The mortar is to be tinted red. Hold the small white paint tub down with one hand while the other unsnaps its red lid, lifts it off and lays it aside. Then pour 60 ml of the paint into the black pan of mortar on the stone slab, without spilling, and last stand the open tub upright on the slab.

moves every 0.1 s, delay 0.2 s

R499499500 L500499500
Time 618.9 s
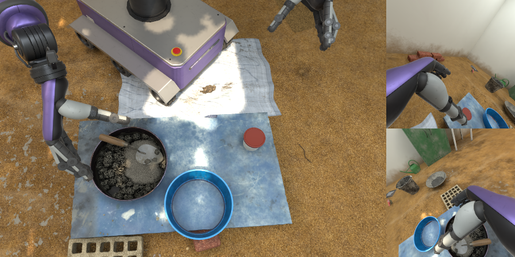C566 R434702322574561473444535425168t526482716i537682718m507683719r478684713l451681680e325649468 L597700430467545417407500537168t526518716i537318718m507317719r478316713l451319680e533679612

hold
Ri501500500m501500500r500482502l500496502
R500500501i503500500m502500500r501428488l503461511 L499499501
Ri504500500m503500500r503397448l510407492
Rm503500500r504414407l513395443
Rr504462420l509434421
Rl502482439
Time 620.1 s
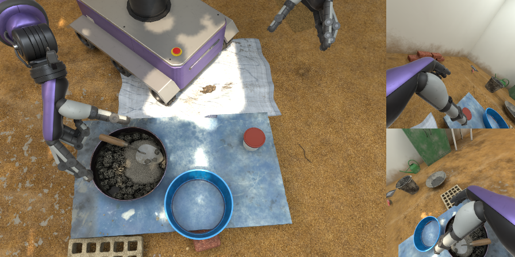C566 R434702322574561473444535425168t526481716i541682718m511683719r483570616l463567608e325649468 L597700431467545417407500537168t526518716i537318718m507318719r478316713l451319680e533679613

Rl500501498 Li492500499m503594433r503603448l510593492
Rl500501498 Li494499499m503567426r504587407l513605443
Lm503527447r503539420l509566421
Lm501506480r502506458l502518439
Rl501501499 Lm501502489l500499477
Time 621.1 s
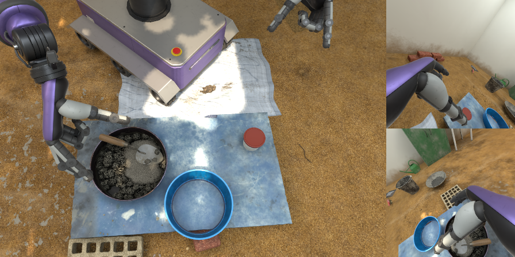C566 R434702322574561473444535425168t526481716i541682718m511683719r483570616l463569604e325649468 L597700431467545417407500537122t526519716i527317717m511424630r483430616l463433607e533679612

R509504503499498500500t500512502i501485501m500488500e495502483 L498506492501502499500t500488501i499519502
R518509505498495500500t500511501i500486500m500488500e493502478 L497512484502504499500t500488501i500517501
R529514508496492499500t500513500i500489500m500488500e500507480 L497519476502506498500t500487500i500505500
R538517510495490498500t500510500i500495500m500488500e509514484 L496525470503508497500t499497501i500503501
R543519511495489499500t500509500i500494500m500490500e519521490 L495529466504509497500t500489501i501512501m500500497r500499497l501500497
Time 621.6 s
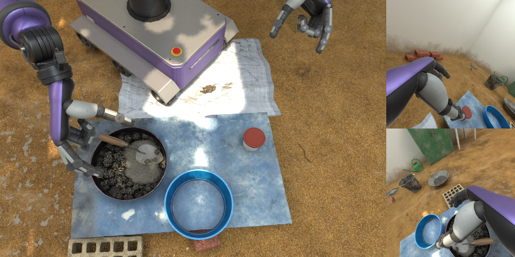C566 R442706324576560476449532420146t527495718i541665719m511670719r483570616l463569604e322648463 L596705424463547420409501542098t527505718i526337719m511424630r483430616l462431604e540680608

R545520511495488499500i500495500m500498500r500500499l500500499e522523488 L495530463505509497500t500499500i500501500m500500501r499500500l501500500
R546520512495488498500t499500500i500499500m500499500r500500499l500499500e518521482 L495530463505508497500t500488501i500508501m500500498r500500498l501500498
R545521512496489498500t500505500i500497500m500497500l500500499 L495531463505508496500t500501499i500494499m500500502r500500502l500500502
R545520512496489499500t500515501i500493501m500490500r500501496l501501496 L495531463505508496500
R546519512495488499500t500499500i500499500m500499500r500500501l501500500 L495529462505508496500i500494499
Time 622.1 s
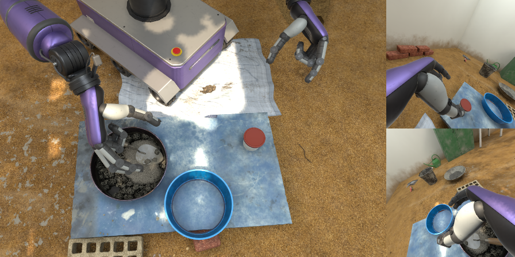C566 R466717331581557487468525408130t526503718i541659719m511660719r483570615l463568604e330657458 L591723404452554431418501558084t526494719i526344720m511424628r483430614l463431603e563678592

R546520512495488499500t500496500i500503500 L494530462505508496500
R546520511495488499500e516517466 L494530462505508496500
R546519511495488499500l500500501e517516463 L495527465505507496500
R546519511496488499500e520516463 L496522470505506496500
R546520512496489499500e522516463 L498516478504504496500
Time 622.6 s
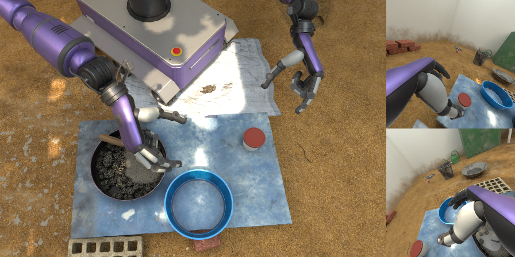C566 R492728337584555500490515402128t526505718i541659720m511659719r483570616l463568604e337665444 L587741385443561444430500572091t526498717i527338719m511424630r483429616l462431605e582671567

R546520511495489499500e523516461 L499511486503502496500
R546519511495488499500e525516460 L499505494
R546518511495488500500e528514459
R546518511495489500500e530512458
R546518510495489500500e533511458
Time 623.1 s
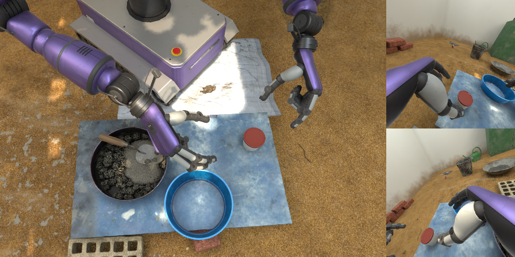C566 R517740345583553514513505401128t526505718i541659720m511659719r483570616l463568604e348672426 L587747378443565450434500575091t526498717i526338719m511424630r483429616l462431605e585669557

R546520510496489500500
R546518510495489500500
R543516510495489501500 L499498500
R537514508496491501500
R528510505497494501500
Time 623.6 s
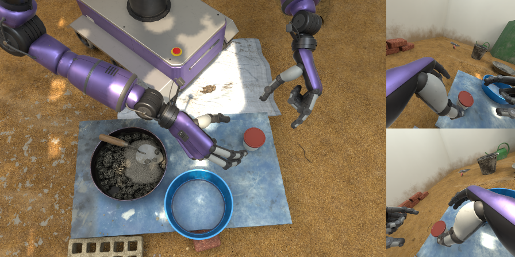C566 R542751351580553527534495406128t526505718i541659720m511659719r483570616l463568604e365676406 L587747378444565449433501575091t526498717i526338719m511424630r483429616l462431605e584670557

R517506504498496501500
R508501501
hold
hold
hold
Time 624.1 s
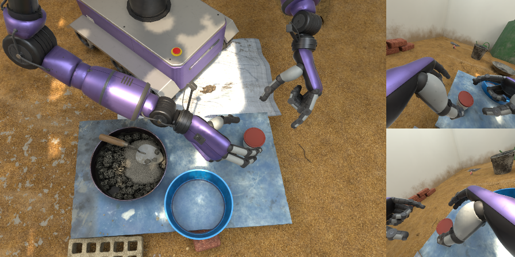C566 R551755353578554531541493409128t526505718i541659720m511659719r483570616l463568604e372677399 L587747378444565449434501575091t526498717i526338719m511424630r483429616l462431605e584669557

hold
hold
R500498501 L498497501
L497497501
R500498501
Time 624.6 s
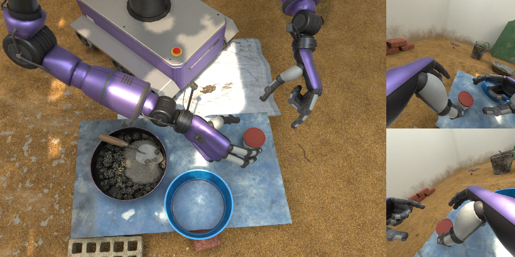C566 R551755353578555530541493409128t526505718i541659720m511659719r483570616l463568604e372677399 L587746378443565449434500575091t526498717i526338719m511424630r483429616l462431605e584669557

hold
L498498500
hold
R501504501t500503500i500496500m500495500
R505512503
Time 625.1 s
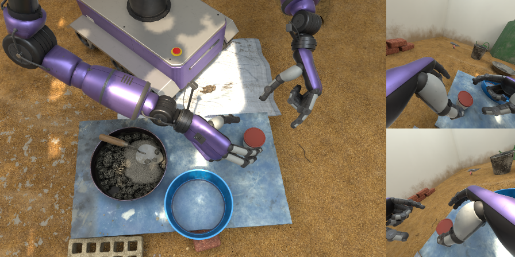C566 R551755353578555530540493409128t526505718i541659720m511659719r483570616l463568604e372677399 L586746378444565449434500575091t526498717i526338719m511424630r483429616l462431605e584670557

R509522505i500496500m500495500
R513530506499500500500t500503500i500496500m500495500
R514532506i500496500m500495500
R512529506t500503500i500496500m500495500
R510524505t500503500i500495500m500495500
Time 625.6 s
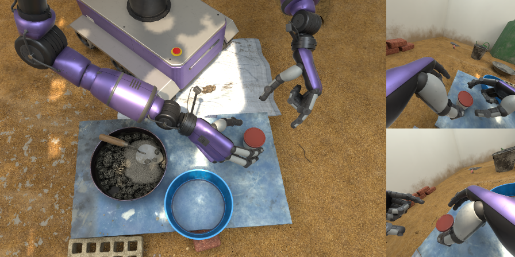C566 R556767355578554531542492409117t527509718i541653720m511651719r483570616l463568604e383680402 L586746378444565449433501575091t526498717i526338719m511424630r483429616l462431605e584670557

R509522504500501502500i500495500m500495500
R509520504t500503500i500495500m500495500
R507518504t500503500i500495500m500495500
R505512502t500503500i500495500m500495500
Rt500503500i500495500m500495500
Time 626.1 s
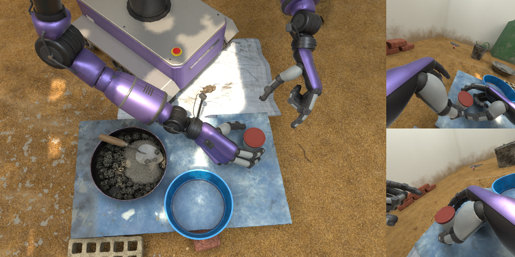C566 R562779358578554532542493410105t527513718i541645720m511644719r483570616l463568604e394683404 L586746378444565449434501575091t526498717i526338719m511424630r483429616l462431605e584670557

Rt500503500i500495500m500495500
Rt500504500i500495500m500495500
R500500501t500504500i500495500m500495500
Rt500504500i500495500m501495500
Rt500504500i500495500m501495500
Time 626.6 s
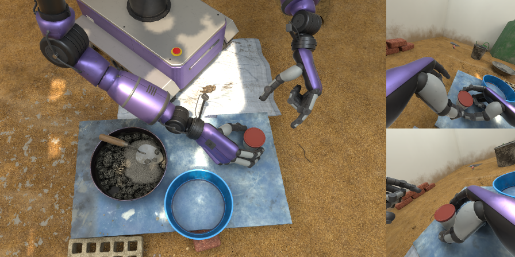C566 R562781358578555531541493409092t527518718i541638720m511636719r483570616l463568604e395683405 L586746378443565449434500575091t526498717i526338719m511424630r483429616l462431605e584670557

Rt500505500i500495500m500495500
Rt500505500i500501500m500495500
Rt500505500i500502500m500495500
Rt500505500m500495500
Rt500506500m500500499
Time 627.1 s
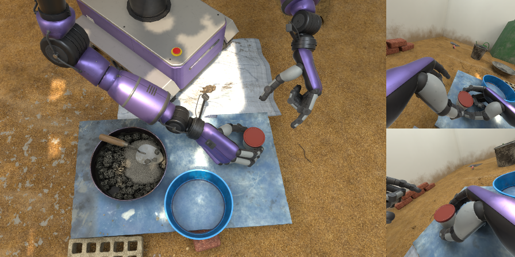C566 R562781358578555531541493409081t527525718i541635720m511628719r483570616l463568604e395683405 L586746378443565449434500575091t526498717i526338719m511424630r483429616l462431605e584670557

Rt500506500m500501500
Rt500506500m500502500
Rt500505499i500497500m500498500r500500499
Rt501516497i499491499m500492498r500501496l501501496
Rt501527495i499486498m499486496r500500495
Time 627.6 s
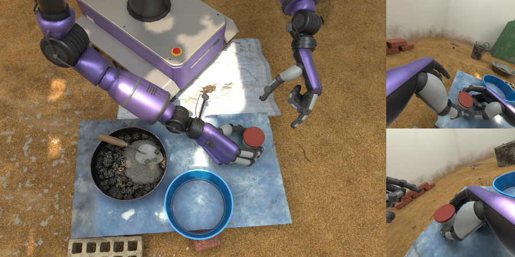C566 R562781358577555531541493409073t527532718i541635720m511628719r483570616l463568604e395683406 L586746378443565449434500575091t526498717i526338719m511424630r483429616l462431605e584670557

Rt502530494i499486497m499484495r500500495l501501495
Rt502531494i499485498m499482496r500500495l501501496
Rm500483496r500501495l501501496 L496501499t500490500i500509500
Rr500501495l501501496 L492506495t500496500i500503500l501500499
Rr499501495l500501496 L485512489t500486501i500513501m500500496r500500496l501500497
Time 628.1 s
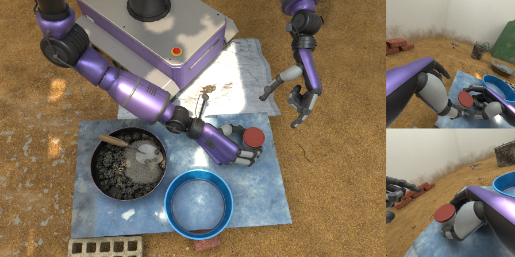C566 R562781358577555531541493409068t526534717i541631719m511626719r483571608l463570597e395683405 L586746378443565449434500575089t526497718i526340719m511424630r483429616l462431605e584670557

Rr499501495l500501496 L480518484t500495500i500505500m500501500r499500500l501500500
Rr499501495l500501496 L476522482500499500500i500504500m500500501r500500501
L475524481500499500500t500498500i500502500m500500502r500500502l500500501
Rr500502497l500501497 L478522482t500485500i500515500m500500496r500499496l500500497
L482518485t500495500i500505500m500500499r500500499l500500499
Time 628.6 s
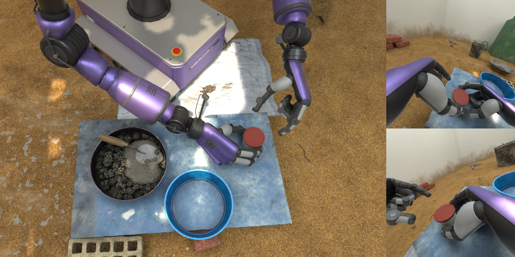C566 R562781358577555531541493409068t526534718i541631719m511626719r482572601l462572591e395683405 L575757370442564450435500576074t527487718i527349720m511424630r483430616l463431604e578671546

Rr500502498 L486516489t500503500i500496500m500500501r500500501l501500501
Rr499503498l500501499 L488515491
L489514492t500506500
L491512493
L494508495
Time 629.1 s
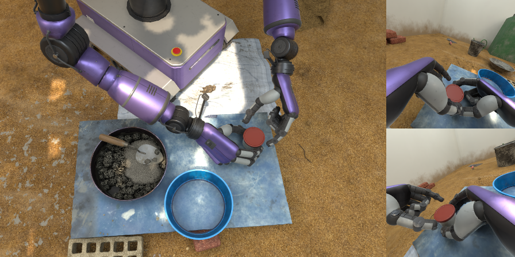C566 R562781358577555531541493409068t526534718i541630719m511626719r482575598l461574589e395683405 L568766363442564450434500576072t526485718i526350720m511424630r483429615l463431604e574671535

hold
L500499500
hold
L498497501
Lt500495500i500503500
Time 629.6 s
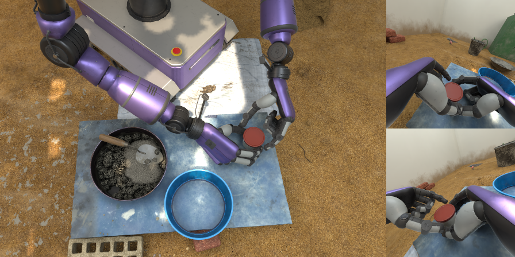C566 R562781358577555531541493409068t526534718i541630719m511626719r482575598l461574589e395683405 L566769361443564449434500575073t526486718i526350720m511424630r483429615l463431604e572670532

L498496501500500500500
Lt500495500
Lt500496500i500503500
Lt500496500
Li500503500
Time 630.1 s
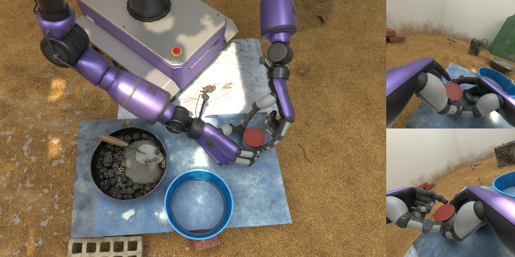C566 R562781358577555531541493409068t526534718i541630719m511626719r482575598l461574589e395683405 L566769361442564449434500575066t527481718i527353720m511424630r483429615l463431604e572670532

Lt500496500i500504500
hold
Lt500496500i500504500
Lt500497500i500505500
Lt500497500
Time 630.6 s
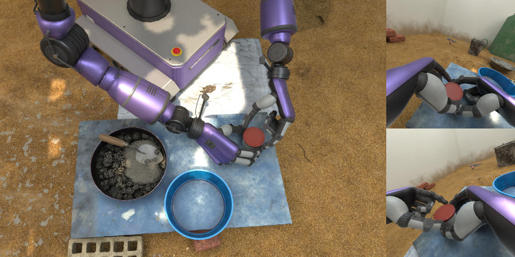C566 R562781358577555531541493409068t526534718i541630719m511626719r482575598l461574589e395683405 L566769361442564449434500575058t527476718i527359720m511424630r483429615l463431604e572670532

Lt500501500i500501500
Rt503532494m499483495 Lt500489499i501511499m500500497r500500498l500500498
Lt501477497i502523497m500501494r500500495l500500495
Lt502468495i503532495r500500495l501499495
Lm500500494r500500495l502499496
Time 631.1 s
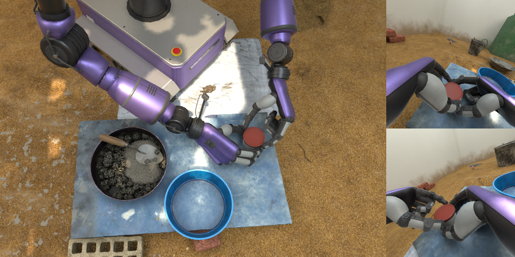C566 R562781358577555531541493409068t526534718i541630719m511626719r482575598l461574589e395683405 L566769361442564449434500575054t527473718i527362720m511424627r483429613l463431602e572670532

Lt502467494i503533494m500500494r500499495l501499496
Lm500500494r500499495l501499496
Lm500500495r500499495l500499496
Lm500500495r499499495l500499496
Lm500500495r499499495l500499496
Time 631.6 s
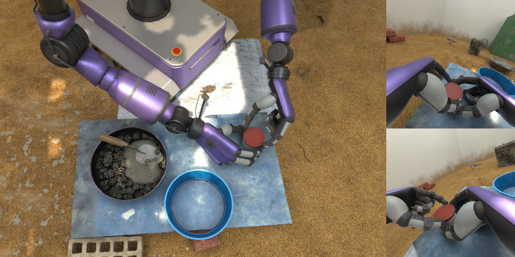C566 R562781358577555531541493409068t526534718i541630719m511626719r482575598l461574589e395683405 L566769361442564449434500575052t527472718i527363720m511424617r483429605l463429595e572670532

Lm500499495r499499495l500499496
L499497502
L500497502m500498498r500498498l500498498
L500497501m500498498r500497498
hold
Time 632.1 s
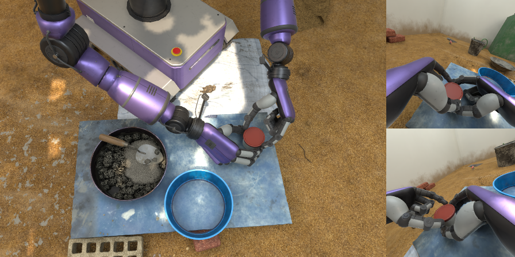C566 R562781358577555531541493409068t526534718i541631719m511626719r482575598l461574589e395683405 L566769361442564449434500575053t527472718i527363720m511423611r483428599l462428590e572670532

hold
L499494502
L499491502
L499488501
L498490503t499474495i501524495r499499499e504498499
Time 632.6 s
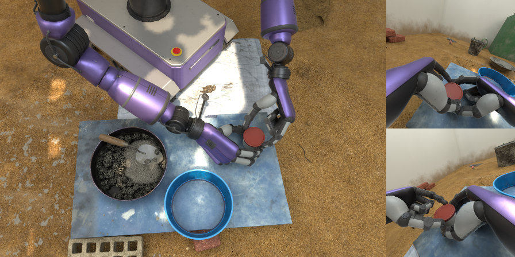C566 R562781358577555531542493409068t527534718i541631719m511626719r482575598l461574589e395683405 L567767361442564449434500575037t529461716i528376718m511421609r483425598l461426589e573670533

L497482502e503500504
L500474502e501502508
L506468506e503502513
L510471512e509500516
L507474512e513497513
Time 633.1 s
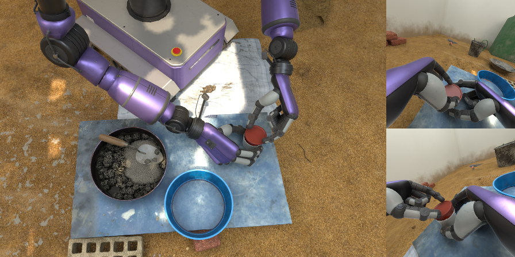C566 R562781358578555531541493409068t527533718i541630719m511625719r482575598l461574589e395684406 L569760362444565450433500574036t527460717i527375719m511421609r482425598l461426589e572673539

L503481509499501501500e514495507
L500489505
L497495502
hold
hold
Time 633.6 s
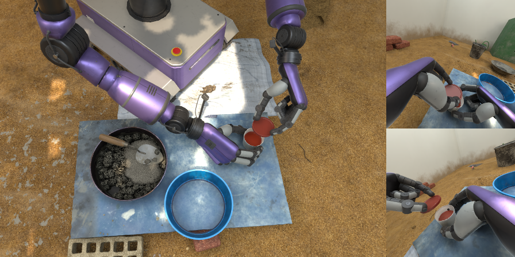C566 R562781358578555531541493409068t527533718i541630719m511625719r482575598l461574589e395684405 L573753366444565449433500574036t527460717i527375719m511421609r482425598l461426589e574673545

L499499508501500500500
L500502516502499498500
L501506524503498497500
L499509528503498497500
L499511529503498497500
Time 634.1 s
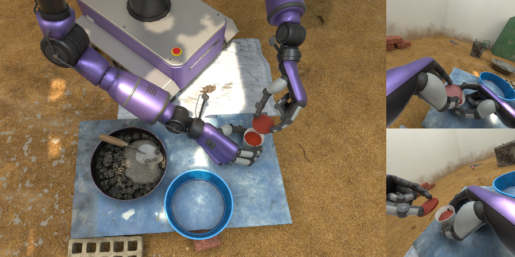C566 R562781358578555531541493409068t527533718i541630719m511625719r482575598l461574589e396684406 L574754372446568450432500573036t527460717i527375719m511421609r482425598l461426589e571676551

L499515528503498496500
L499521522503499497500
L499528515
L499532508500500500500
L500531504
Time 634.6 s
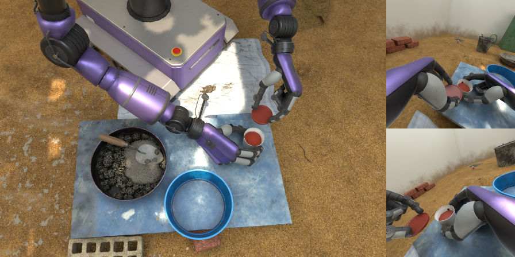C566 R562781358578555531541493409068t527533718i541630719m511625719r482575598l461574589e395684405 L575764385452573452430500571036t527461717i527375719m511421609r482425598l461426589e564680560

L500525501
L501519501
L500515501
L499513501
L499512501
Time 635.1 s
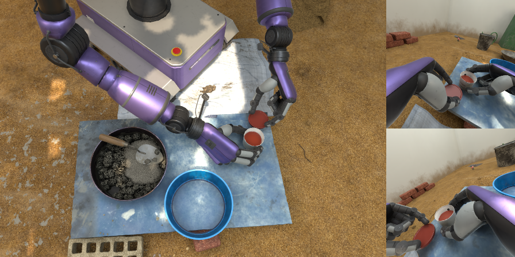C566 R562781358577555531541493409068t527533718i541630719m511625719r482575598l461574589e395684406 L575778386451573451430500571036t527461717i527375719m511421609r482425598l461426589e567678556

L500511501
L500506500
hold
hold
hold
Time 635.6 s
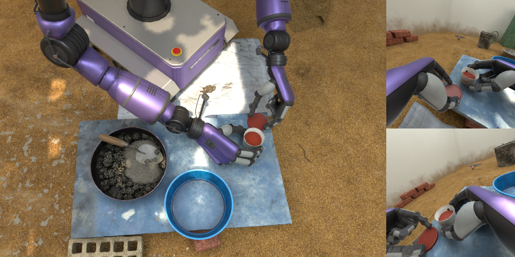C566 R562781358578555531541493409068t527533718i541630719m511625719r482575598l461574589e395684406 L575783385452573452429500571036t527461717i527375719m511421609r482425598l461426589e568677553

hold
hold
L498497500
L497497500
hold
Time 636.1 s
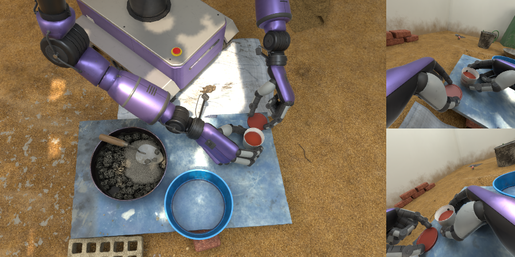C566 R562781358578555531541493409068t527533718i541630719m511625719r482575598l461574589e395684406 L575783386452573452429500571036t527461717i527375719m511421609r482425598l461426589e567677553

hold
hold
R499490500 Lt501480496i502521495m500500502r500500501l501501501
R498481500 Lt500498499i501502499m500502509r500502507l502503506
R495474499 Lt500520501i500481501m500503514r500504515l502504511
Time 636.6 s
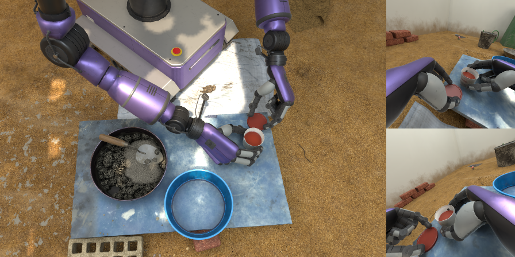C566 R562780358578555531541493409068t527533718i541630719m511625719r482575598l461574589e395684405 L575783386452573452429500571036t527461717i527375719m511421610r482425598l461426589e567678553

R491471498499500500500t501532493m500484495 Lt500527501i500473501m500501511r500501510l501504512
R484467496499501500500 Lt499527500i499474500m500499511r500501504
R476464494499502499500 Lt500513499i500489499m500500508r500500504l501501504
R468464492499502498500 Lt500504500l501500502
R461468490499502498500 L499497501
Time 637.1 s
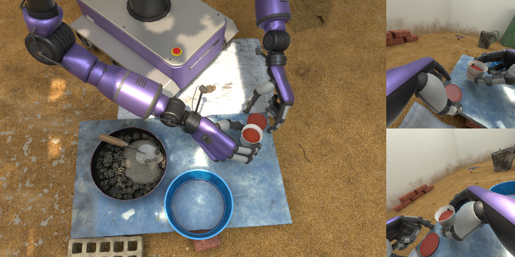C566 R554764356577558527538493408068t526533718i541630719m511626719r482575598l461574589e380681408 L575783386452573452429500571077t526489717i526347719m511423628r483429611l462432603e567677553

R456476488499502498500 L499490501r500501502
R452485488499503498500 L499482500r500501502
R449494487499503498500 L499474500
R448499487499503499500 L498469500499500501500
R448500486499504499500 L498462500498500502500e508498510
